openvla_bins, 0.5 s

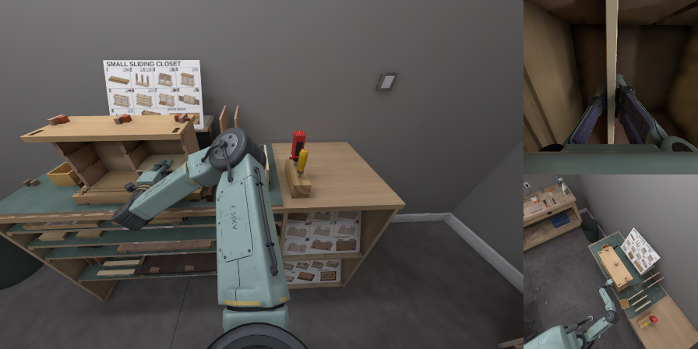R -369 -36 679, -5 -61 79, 0 -79 -61, 8. Base. Camera 509, 0 -80 -60

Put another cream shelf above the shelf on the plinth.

128 128 128 128 127 127 56 128 128 128
